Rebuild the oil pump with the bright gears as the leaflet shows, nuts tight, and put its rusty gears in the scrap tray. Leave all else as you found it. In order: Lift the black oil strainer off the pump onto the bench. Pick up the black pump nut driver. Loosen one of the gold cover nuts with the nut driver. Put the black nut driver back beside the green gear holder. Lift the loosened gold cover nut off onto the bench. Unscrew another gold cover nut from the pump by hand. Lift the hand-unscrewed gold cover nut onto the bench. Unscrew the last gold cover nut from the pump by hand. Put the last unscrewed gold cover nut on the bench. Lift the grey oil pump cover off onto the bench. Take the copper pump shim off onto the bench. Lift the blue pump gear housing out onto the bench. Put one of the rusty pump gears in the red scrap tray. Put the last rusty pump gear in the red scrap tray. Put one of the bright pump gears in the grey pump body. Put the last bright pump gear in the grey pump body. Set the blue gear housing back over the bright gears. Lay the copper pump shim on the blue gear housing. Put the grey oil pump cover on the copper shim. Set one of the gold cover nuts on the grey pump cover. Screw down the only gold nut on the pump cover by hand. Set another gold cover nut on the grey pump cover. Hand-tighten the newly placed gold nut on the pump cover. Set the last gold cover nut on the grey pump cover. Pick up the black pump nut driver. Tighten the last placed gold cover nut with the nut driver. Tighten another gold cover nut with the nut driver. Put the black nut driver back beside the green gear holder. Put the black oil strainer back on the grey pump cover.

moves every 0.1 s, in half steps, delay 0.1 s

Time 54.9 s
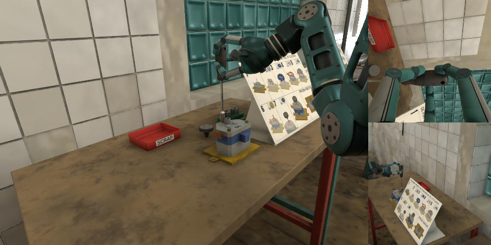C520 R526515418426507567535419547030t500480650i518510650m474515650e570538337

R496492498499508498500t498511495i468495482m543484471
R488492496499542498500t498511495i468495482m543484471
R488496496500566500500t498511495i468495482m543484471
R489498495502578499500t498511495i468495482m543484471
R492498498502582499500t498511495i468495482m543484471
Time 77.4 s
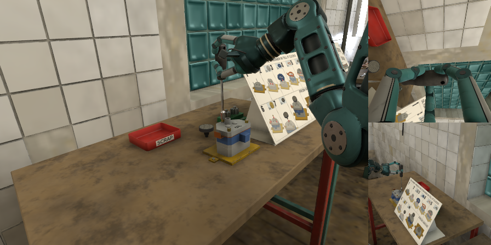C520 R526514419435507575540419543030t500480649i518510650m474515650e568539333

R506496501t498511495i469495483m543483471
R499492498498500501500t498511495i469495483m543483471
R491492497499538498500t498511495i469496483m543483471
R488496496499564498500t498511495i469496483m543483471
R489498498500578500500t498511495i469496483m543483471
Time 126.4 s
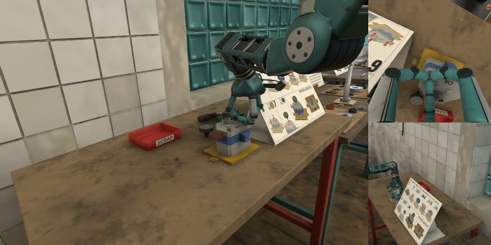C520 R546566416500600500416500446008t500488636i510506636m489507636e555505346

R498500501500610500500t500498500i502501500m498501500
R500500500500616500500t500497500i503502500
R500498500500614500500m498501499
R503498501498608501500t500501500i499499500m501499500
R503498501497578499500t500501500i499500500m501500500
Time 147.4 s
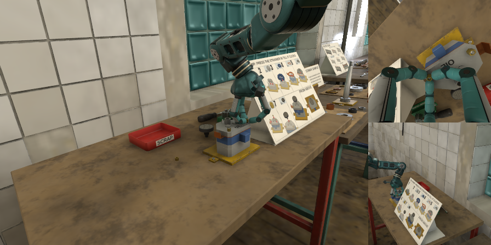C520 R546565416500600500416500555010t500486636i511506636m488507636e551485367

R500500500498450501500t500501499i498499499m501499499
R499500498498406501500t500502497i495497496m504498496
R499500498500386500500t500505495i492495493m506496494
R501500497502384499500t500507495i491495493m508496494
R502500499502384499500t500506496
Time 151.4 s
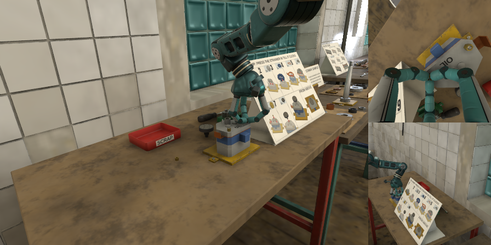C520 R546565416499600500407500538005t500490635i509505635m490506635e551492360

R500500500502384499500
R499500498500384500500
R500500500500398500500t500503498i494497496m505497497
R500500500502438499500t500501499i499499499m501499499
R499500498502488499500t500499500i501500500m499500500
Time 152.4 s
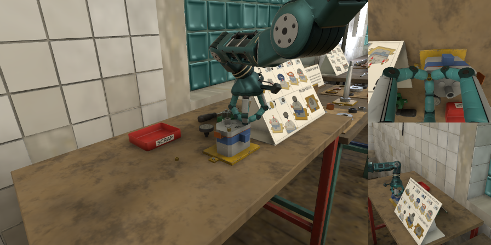C520 R546565416500600500400500503011t500486636i512507636m487507636e551496357

R503498501499602498500t500503501i497499501m503498501
R503496501499564498500i497498501m503498501
R502498499500512500500m503498501
R500500500498450501500t500500499i499499499m501499499
R499500498500406500500t500503497i495497496m504497496
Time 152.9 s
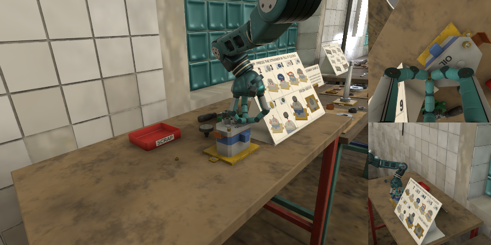C520 R546565416500600500415500553008t500488636i511506637m489506637e551489364

R499500498500386500500t500506495i492495493m508496493
R501500497500384500500i491495493m508495494
R502500499500384500500t500507496m508495494
R502498499502398499500t500504498i495497497m506497497
R502498499502438499500t500501499i499499499m501499499
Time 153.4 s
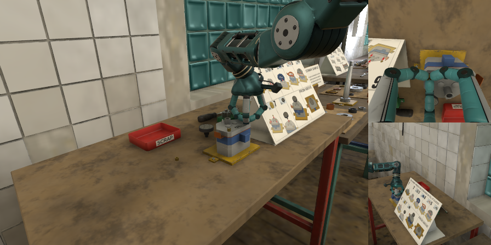C520 R546565416500600499409499459005t500489635i509505635m490506635e555505346

R500500500503488501500t500499500i501500500m499500500
R500500500501548502500t500498500i501501500
R500500500500592500500t500498500i502501500m498501500
R498500501500614500500t500497500i502501500
R498500501500616500500m498501499
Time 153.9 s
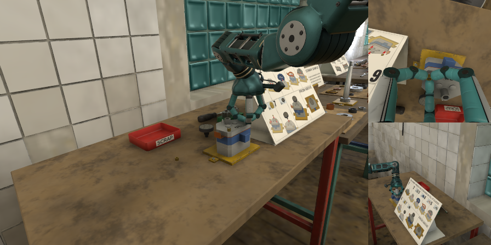C520 R546565416500600500401500483010t500486636i511506636m488507636e552499353

R501498502500616500500
R503498501499602498500t500504501i498499501m502499501
R502498499499562498500
R502498499500512500500
R500500500498450501500t500500499i499499499m500500499
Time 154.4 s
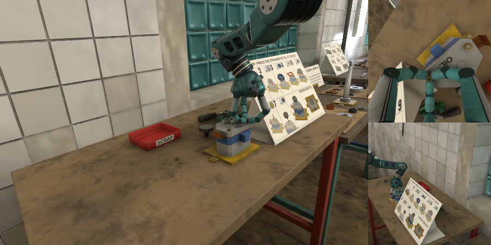C520 R546565416500600500418500558009t500488637i511506637m488507636e551486366

R500500500498406501500t500503497i495497496m504498496
R499500498500386500500t500505495i491495493m507496494
R502500499503384501500t500507495i491495492m508495494
R502498499502384499500t500507496i491495494m508495495
R502498499502398499500t500504498i494497496m505497497
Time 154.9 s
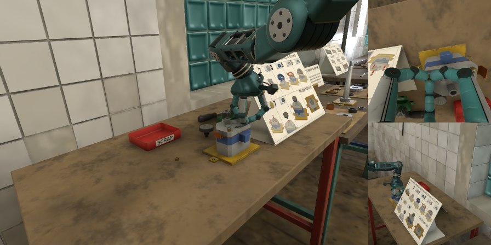C520 R546565416499600500402499478006t500489635i509505635m490506634e554503349

R500498500502438499500t500501499i499499499m501499499
R500498500500490500500t500499500i500500499m500500499
R500500500500550500500t500498500i501501500m499501500
R500500500500592500500t500498499i501501499m499501499
R498500501500612500500t500497500i502501500m498501500
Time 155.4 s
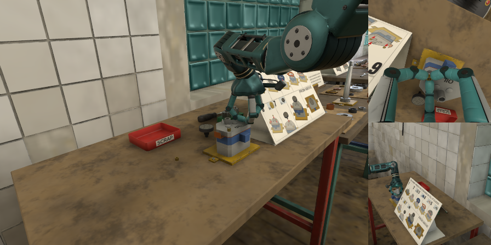C520 R546565416500600500407500464009t500487636i510506636m488507635e553502350

R500500500500616500500t500498500i502501500
R501498502500616500500t500499500
R503498501500602500500t500504501i498499501m502499502
R502496499497562499500
R502498499497512499500m503498501
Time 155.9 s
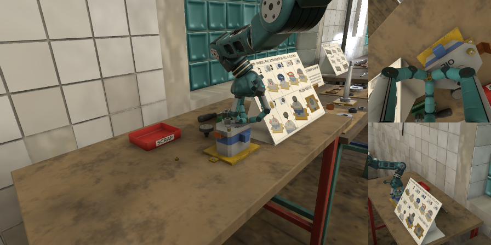C520 R546565416500600501416500555010t500487636i511506636m487507636e551486366

R500500500500450500500t500500499i499499499m501499499
R498500501501406502500t500502497i496497496m503498496
R499500498501386502500t500504496i494496494m505497495
R500500500500384500500t500505497i493496495m506497496
R502498499502384499500t500506496i493496494m507496495
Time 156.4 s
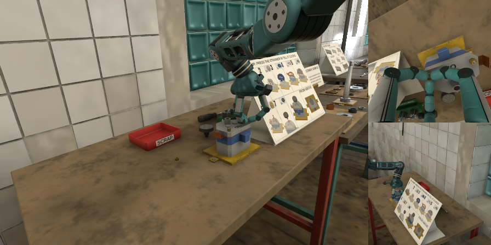C520 R546565416499600500400499498006t500488635i509505635m490506635e553500353

R502498499502396499500t500503498i495497497m504497497
R502498499502436499500t500500499i499499499m501499499
R500498500502490499500t500499500i501500500m499500500
R500500500501550502500t500498500i501501500m499501500
R500500500501592502500t500498500i502501500m498501500
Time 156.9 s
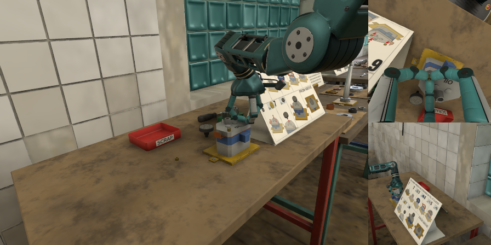C520 R546565416500600500414500449008t500487636i510506636m489507635e555505347

R500500500500612500500t500497500i502501500
R500500500499616498500t500498500m498501500
R501498502499616498500
R503498501499602498500t500504501i498499501m502499501
R502496499500564500500m503498501
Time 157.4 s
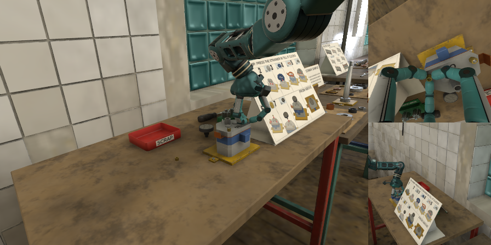C520 R546565416500600501409500542013t500485636i512507636m487508635e551488364

R502498499498512501500t500504501
R500500500498450501500t500500499i499499499m501500499
R498500501500406500500t500502498i496497496m503498497
R499500498500386500500t500504496i493496494m505497495
R499500498500384500500t500505496i493496494m506496495
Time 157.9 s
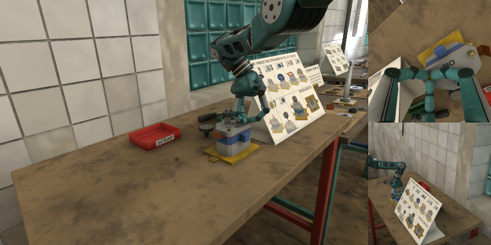C520 R546565416500600500402500518007t500488636i510506636m489506635e552496357

R502500499500384500500t500505496i493496495m507496495
R502500499502398499500t500503498i495497497m504498497
R502500499502438499500t500501500i499499500m501499500
R499500498502488499500t500499500i501500500m499500500
R500502500501550502500t500498500i501501500m498501500
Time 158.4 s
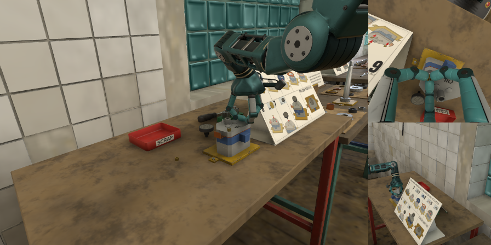C520 R546565416500600500417500444006t500488635i509505635m490506635e555506345

R498502501501594502500t500497500i502501500m498501500
R499500503500614500500i502501500m498501500
R500498500499616498500
R502498499497616499500t500498500i502501500
R503498501500602500500t500503501i498499501m502499501
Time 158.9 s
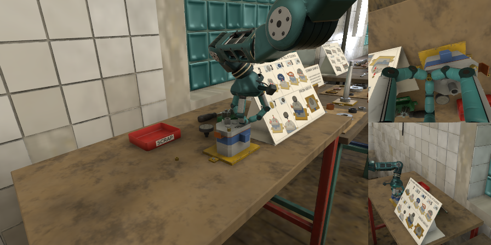C520 R546565416500600500403500524012t500485636i512507635m487508635e551492361

R503496501500562500500t500504501
R502498499500524500500m503498501
Rt500501499i499499499m501499499
Rt500503497i495497496m505497497
Rt500505495i491495493m508495493
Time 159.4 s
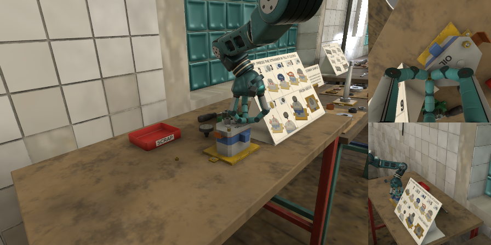C520 R546565416500600501419500559008t500488636i510506636m489507636e551486366

Rt500506496i491495493m509495493
R500500500500486500500
R500500500500446500500m508496495
R500502500500408500500
R499500498500388500500
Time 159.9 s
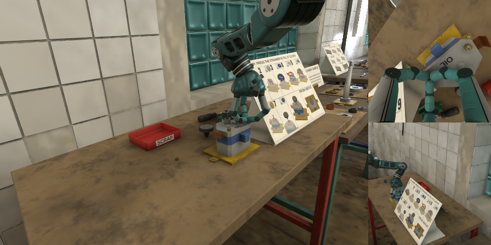C520 R546565416500600500407500537005t500489635i509505635m490506635e551493360

R499498498500384500500
R500500500500384500500
R502500499502398499500t500503498i495497497m505497497
R502500499502438499500t500501499i499499499m501499499
R500500500502488499500t500499500i501500500m499500500
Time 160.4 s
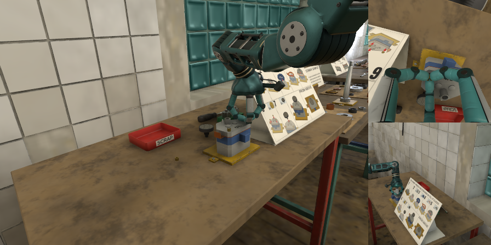C520 R546565416500600500415500447005t500489635i509505635m490506635e555506345

R498502501500550500500t500499500i501501500m499501500
R497502499500594500500t500498500i501501500m499501500
R498500501500612500500t500497499i502501499m498501499
R501500502500614500500
R503498501500616500500
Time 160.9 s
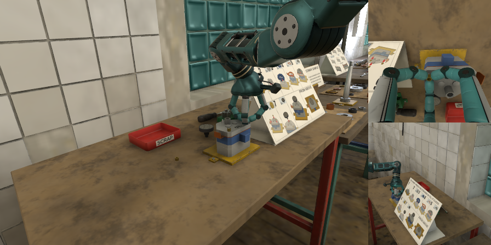C520 R546565416500600500400500503011t500486635i511506635m488507635e551496357

R502496499499604498500t500503502i498499502m502499502
R502496499497564499500
R503498501498510501500t500504502
R500502500501450502500t500499500i499500500m501500500
R499500498500406500500t500502497i495497496m504498496
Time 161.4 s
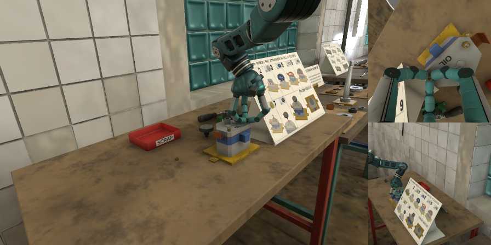C520 R546565416500600500415500553009t500488637i511506637m488507637e551489364

R499498498500386500500t500505495i491495493m508496494
R500496500502384499500t500508495i490494492m509495493
R502496499502384499500t500507496i492495494
R503494501502398499500
R501492502502438499500
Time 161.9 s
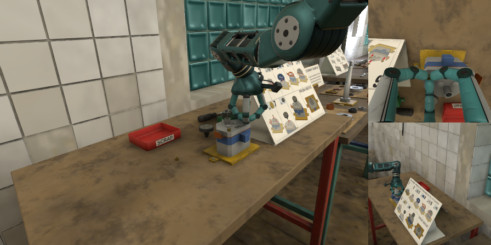C520 R546564416500600500409500459006t500488636i509505636m489506636e555505346

R500492500
R500490500500496500500i492495493
R500490500
hold
hold
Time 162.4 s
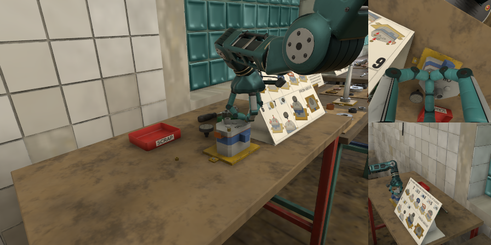C520 R546563416500600499418500443005t500489636i509505636m490506636e556506344

R500494500t500505496i493496494m507496494
Rt500502498i497498497m503498497
Rt500496502i504502502m496502503
Rt500490503i509505503m491505504
Rt500487503i512507502m488507503
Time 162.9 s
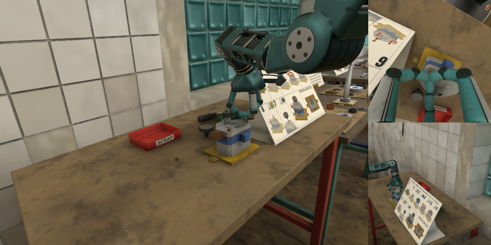C520 R546562416500600500417500444003t500489635i508505634m491505634e556506345

Rt500490501m491505501
Ri506503501
Rm498501500
hold
hold
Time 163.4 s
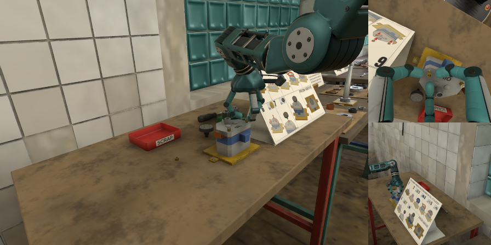C520 R546562416500600500417500444028t500477636i519511637m481511636e556506344

hold
R500498500500530500500t500501500i499500500m501500500
R500496500500562500500
R498496501500586500500
R498496501500594500500
R499496503500592500500
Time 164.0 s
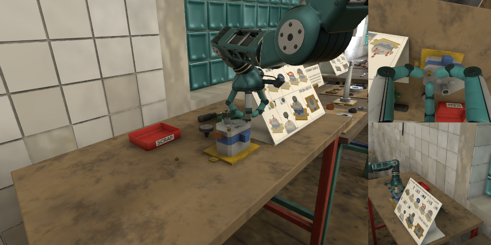C520 R546562416500600500401500485026t500478636i518511637m481511636e552499353

R501496502500578500500
R502496499499548498500
hold
hold
R498500501500500500500
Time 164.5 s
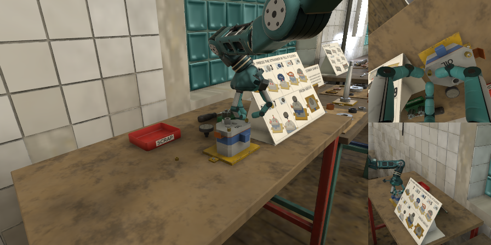C520 R546561416500600500405500531026t500478636i518511637m481511636e551493360

hold
hold
hold
hold
R500502500501510502500i499499500m501500500
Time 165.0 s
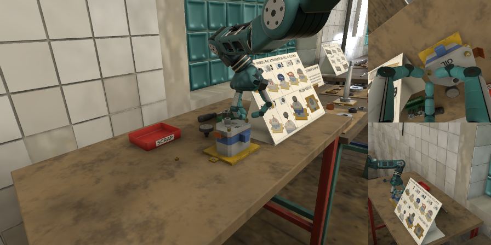C520 R546561416500600500405500531026t500478636i518511637m481511636e551493360

R500502500501520502500t500503498i495497497m504498498
R500502500500528500500t500501500i499499500m501500500
R502504499498534501500t500504499i496498498m504498498
R500508500498532501500t500501501i501501501m500500501
R500514500500524500500t500501499i498499499m502499499
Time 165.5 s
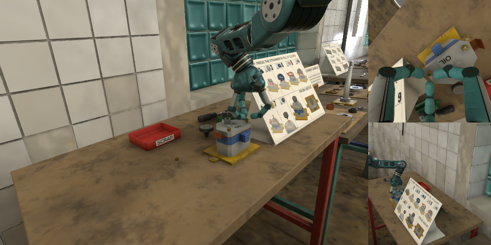C520 R546562416500600500415500552019t500482636i515509635m484509635e551488364

R500514500500512500500t500499501i502501502m499501502
R500514500t500502501i499499501m501499501
R500508500t500504501i497498501m503498501
R499504498500500500500t500505500m504498500
Rt500505500i496498500m504498500
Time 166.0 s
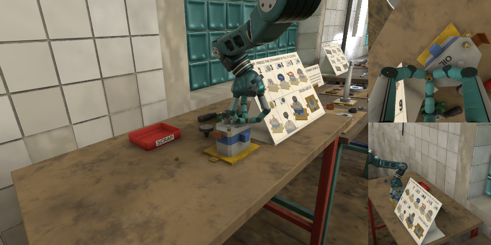C520 R546565416500600500418500557014t500485636i513508636m487508636e551485367

R500500500t500504500i496498500m504498500
Rt500501499i497498498m503498498
Rt500503497i494497496m506496496
Rt500504497i494496495m507496495
hold
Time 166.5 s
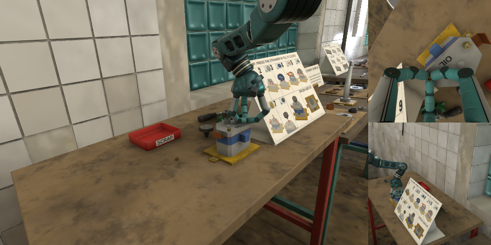C520 R546565416500600500418500557006t500488635i509505635m490506636e551485367

Rt500504498
hold
hold
R500498500500456500500
R498500501500412500500
R500498500500388500500
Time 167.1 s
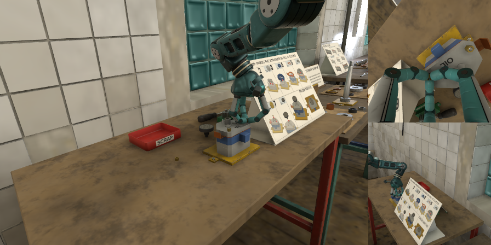C520 R546565416499600500405500531006t500489635i509505635m490506635e551492361

R500498500500386500500t500505497i494496496m506496496
R500500500500386500500i493495495m507496495
R500502500502394499500t500504497i494496496m506496496
R500502500502428499500t500501499i498499499m502499499
R500500500500476500500t500499500i501500500m499500500
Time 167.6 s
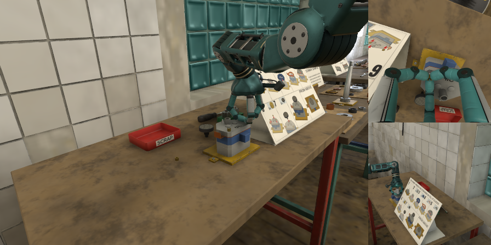C520 R546565416500600500416500445006t500489635i509505635m490506636e555506345

R500500500501538502500t500498500i501501500
R500502500501586502500t500498500i502501500m499501500
R498502501500610500500t500498500i502501500m498501500
R498500501499614498500t500498500i502501500m497502500
R500498500499614498500t500498500i502501500
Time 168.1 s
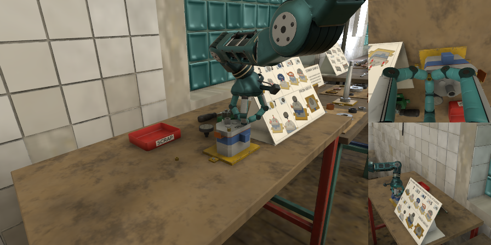C520 R545566416499600501400499508012t500485636i512507636m488507636e551496356

R502496499499608498500t500503501i498499501m502499501
R504496499498570501500t500501500i499499500m502499500
R502498499498524501500t500503498i495497497m505497497
R500502500500462500500t500499500i498499500m503499500
R498500501500414500500t500503499i497498498m503498498
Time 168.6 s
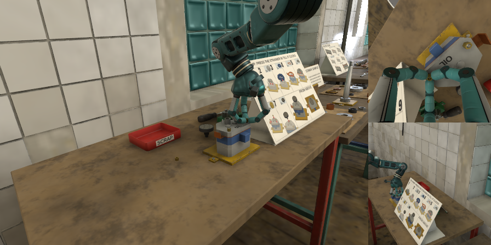C520 R546565416499600500412499548008t500487635i510506635m490506635e551488365

R501500497500390500500t500506498i494496496m506497497
R501500497500386500500t500508495i491495493m508495493
R502500499502386499500
R500500500502392499500t500505496i494496495m506496495
R502498499502428499500t500502499i498499499m502499499
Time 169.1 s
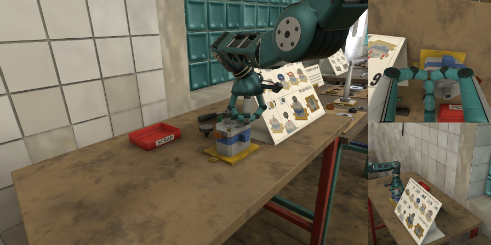C520 R546565416500600499411499454006t500488635i510506635m491505635e554504347

R500498500500476500500t500499501i501500500m499500501
R500500500501538502500t500498501i502501500m498501500
R500500500500586500500t500497500i502501500m498501500
R500500500500610500500t500496500i502501500m498501500
R499500503500614500500i502501500m498501500
